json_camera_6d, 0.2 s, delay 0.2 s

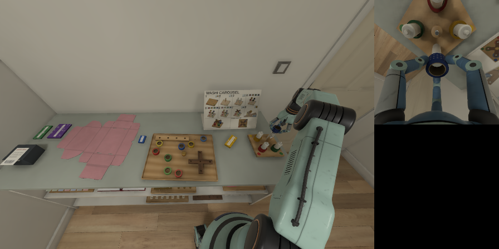R 591 27 819, 0 67 74, -28 -71 64, 40, tips 0 -26 146, 24 14 146, -25 15 146. Base. Head -8 48. Camera 766, 0 -67 -74
{"arm": {"position": [0.591, 0.027, 0.819], "rotation": [-0.959, 0.208, -0.195, -0.285, -0.711, 0.643], "gripper": 0.040, "thumb": [0.000, -0.026, 0.146], "index": [0.024, 0.014, 0.146], "middle": [-0.025, 0.015, 0.146]}, "base": [0.000, 0.000, 0.000], "head": [-0.132, 0.832]}

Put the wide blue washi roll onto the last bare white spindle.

{"arm": {"position": [0.591, 0.034, 0.826], "rotation": [-0.959, 0.213, -0.189, -0.285, -0.714, 0.639], "gripper": 0.025, "thumb": [0.000, -0.014, 0.141], "index": [0.008, 0.004, 0.139], "middle": [-0.009, 0.006, 0.139]}, "base": [0.000, 0.000, 0.000], "head": [-0.132, 0.832]}
